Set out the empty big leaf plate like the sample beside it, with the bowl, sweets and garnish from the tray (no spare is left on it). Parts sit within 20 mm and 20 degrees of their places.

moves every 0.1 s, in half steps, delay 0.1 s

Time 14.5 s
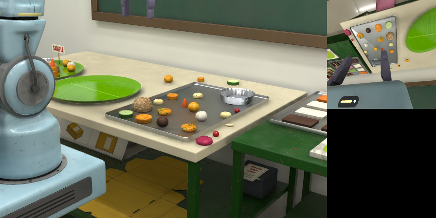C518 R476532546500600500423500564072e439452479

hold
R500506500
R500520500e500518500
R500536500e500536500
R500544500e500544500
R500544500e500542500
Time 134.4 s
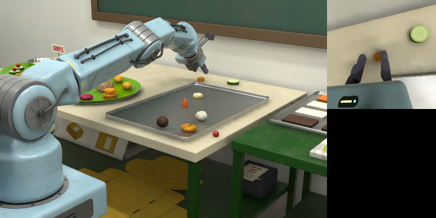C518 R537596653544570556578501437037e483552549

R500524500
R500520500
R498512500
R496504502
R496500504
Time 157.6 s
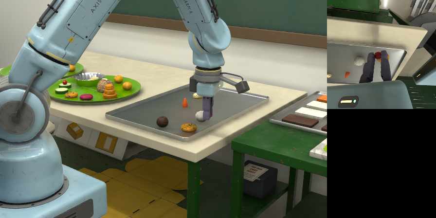C518 R520592529500600500465500407015e486483482

R422494565
R422498567
R420498567
R420500567
R422500567
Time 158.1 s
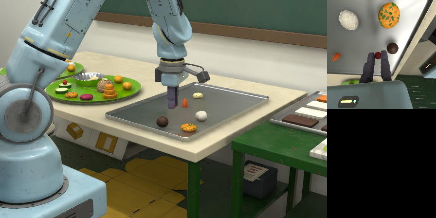C518 R497591547500600500465500406015e477481494

R422500565
R422500565
R422500565
R422500567
R420500567500498500500
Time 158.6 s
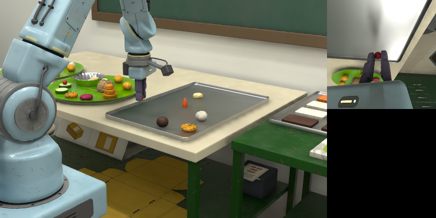C518 R475591565500600500465500406015e469482506

R420500567
R422498567
R422500565
R422500565
R422500565
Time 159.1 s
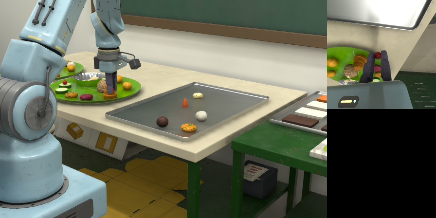C518 R455591581500600500465500406015e460486520

R422500565
R420500567
R420500567
R422502565
R422504567
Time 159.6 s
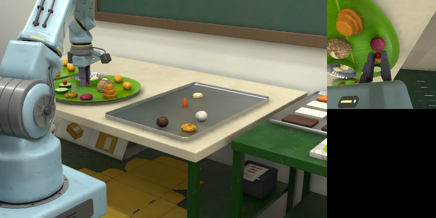C518 R431591600500600500465500406015e449493533

R422506567
R430510560
R441516550
R460526534
R479530517
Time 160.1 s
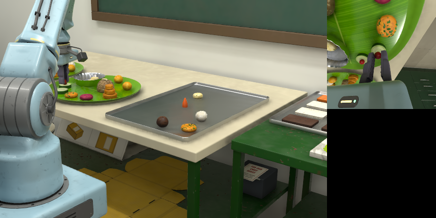C518 R415595613500600500465500406015e439504545

R494524506
R498514502
hold
R500502498500498500505
hold
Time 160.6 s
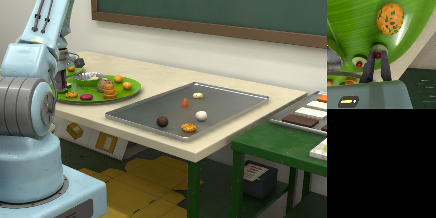C518 R414598614500600500466500406017e438506547

hold
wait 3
R500500498
R500496496
R500484498
R504472496
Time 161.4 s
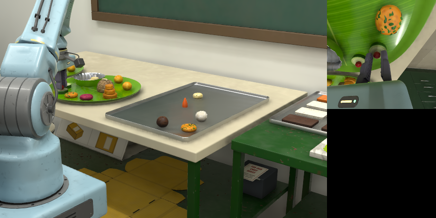C518 R415597613500600500466500406020e438505546

R531466480
R560466460
R579474447
R585484441500500500522
R589490441
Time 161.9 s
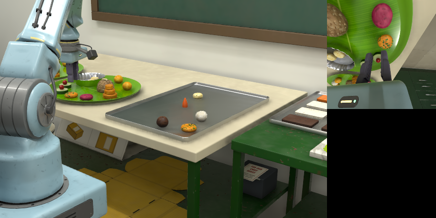C518 R431590603500600500466500406024e447495535

R589492441
R590494438
R588494439
R588494439
R590494438
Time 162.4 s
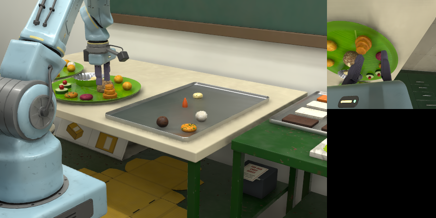C518 R458588585500600500466500406042e459487521

R591494440
R589494441
R588494439
R588494439
R589494441
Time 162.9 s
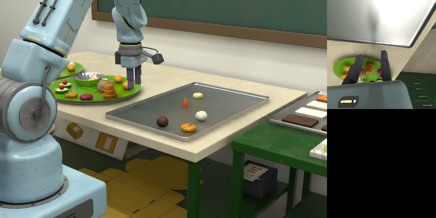C518 R483586568500600500466500406042e469483508

R589494441
R589494441500498500500
R588496439
R588496439
R587498441
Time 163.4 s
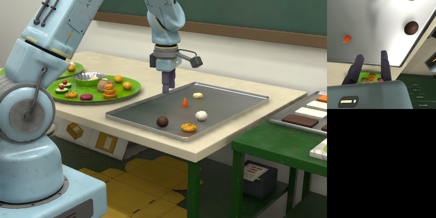C518 R508585552500600501467501406042e478482496

R581504443
R573510450
R550520465
R531526478
R513522491e520514497
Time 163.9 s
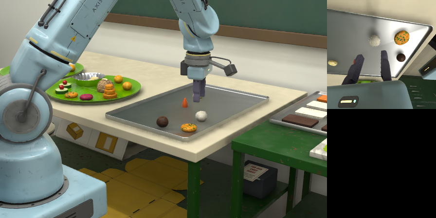C518 R522588542500600501467500406042e486485490

R504516498
hold
hold
hold
hold
R500516502
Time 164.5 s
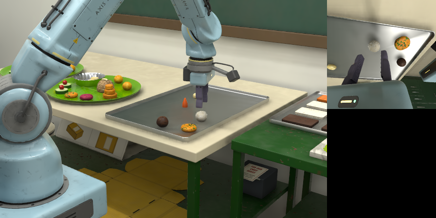C518 R522591542500600501467500406042e488487490

R500534502
R500542500
R498540498
R498530500
R500518502
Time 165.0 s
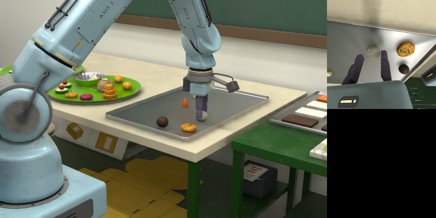C518 R522600542500600501467500406042e492491493

R502506504
R502502506
R502500504
hold
R500500500
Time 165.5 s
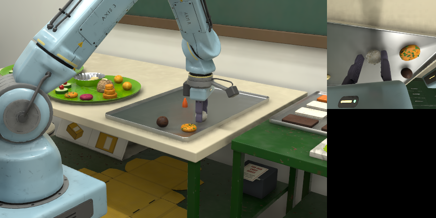C518 R523601543500600501467501406042e493492494

R500500500498500500492
hold
R500500500500500500500
hold
hold
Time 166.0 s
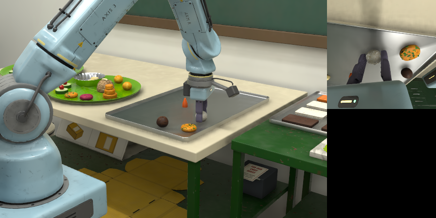C518 R523601543500600500467500406034e493492494

R500500500500500500496
hold
hold
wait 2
R500494500
R500486500
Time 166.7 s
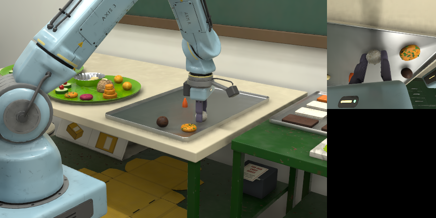C518 R523601543500600500467500406031e492492494

R500476500
R500470502
R500470502
R500478500
R500488500
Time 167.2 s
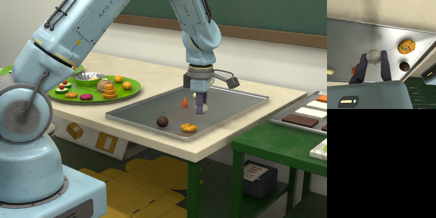C518 R523594543500600500467500406031e490488492

hold
hold
hold
R493492510
R485484523
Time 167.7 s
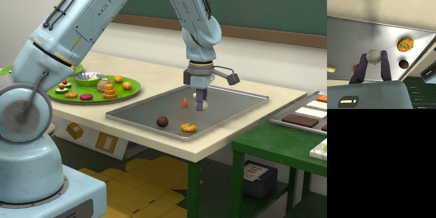C518 R522592545500600500467500406031e489488492

R471482546
R458486565
R451488579500498500500
R447490583
R447494585
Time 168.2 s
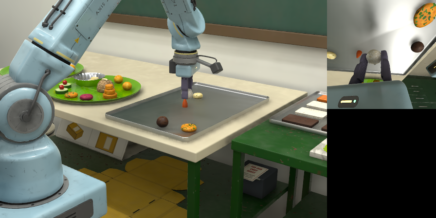C518 R509588564500600500468500405031e484488502

R447496585
R447496585
R445496585
R445496583500498500500
R447496583
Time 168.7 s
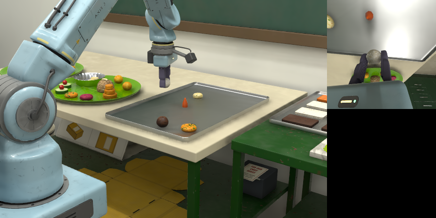C518 R495587585500600500468500405031e478494517

R447496585
R445496585
R445496585
R445496585
R445498585502498500500
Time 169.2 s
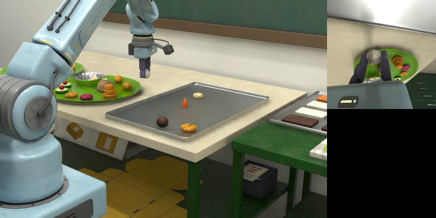C518 R478586611499600500468500405031e470503534

R445500585
R447506583500498500500
R449514581
R461536558
R482552531
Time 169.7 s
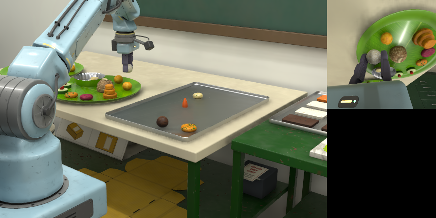C518 R466590629499600500470499405031e460520550

R495554512
R498544504
R500526500
R502514500
R500506500
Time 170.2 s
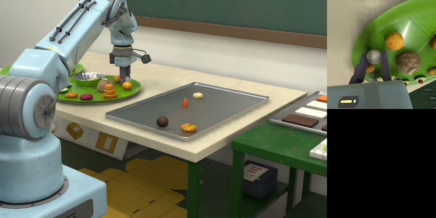C518 R465600631499600500470500405031e460526553

R500504500500500500506
hold
hold
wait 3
R500498498
R500496496
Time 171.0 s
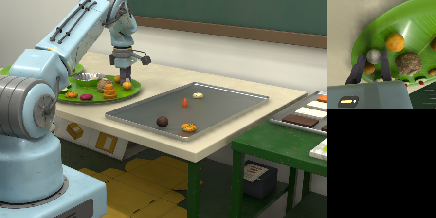C518 R465600631499600500470500405037e460526553

R500484496
R502468498
R517452491
R537444480500498500505
R564460462
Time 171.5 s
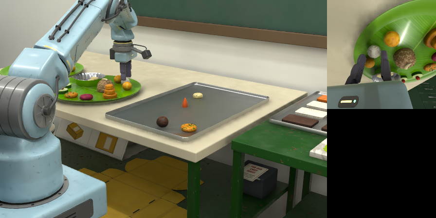C518 R468592629499600500470500405037e462520549

R583480449
R595494444
R593498444500498500500
R593502444
R593502444500498500500
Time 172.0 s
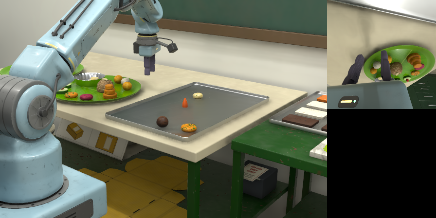C518 R494588614499600500471500404042e475513538

R595502444
R593504444500498500500
R587510449
R577512455500498500500
R562516464
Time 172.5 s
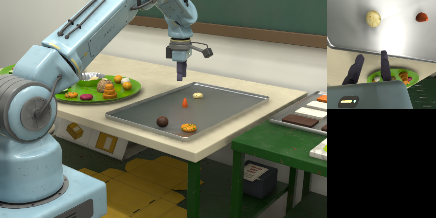C518 R516590601499600500473500404042e488513529

R542518473
R521518487e519510491
R508514496
hold
hold
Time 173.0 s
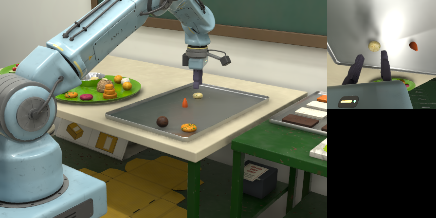C518 R524594596499600500473500404042e492515526

hold
hold
R500514500
R500526500
R500532500
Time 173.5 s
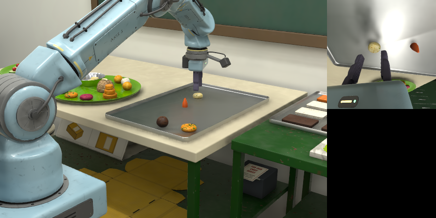C518 R524597596499600500473500404042e492516527

R500530498
R500524500
R502514500
R500504504
R502500506
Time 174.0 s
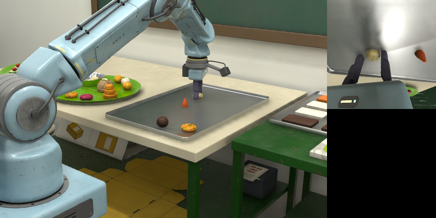C518 R524602597499600500473500404042e493519528

R500500506
hold
hold
R500500500500500500493
hold
hold
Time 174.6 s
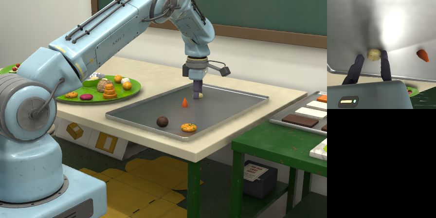C518 R524602597499600500473500404040e493519528

hold
R500500500500500500495
hold
hold
hold
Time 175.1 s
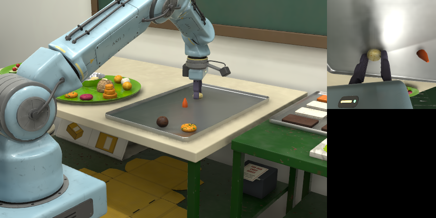C518 R524602597499600500473500404031e493519528

hold
R500494500
R500486500
R500476500
R500470502
R500470502
R500476500
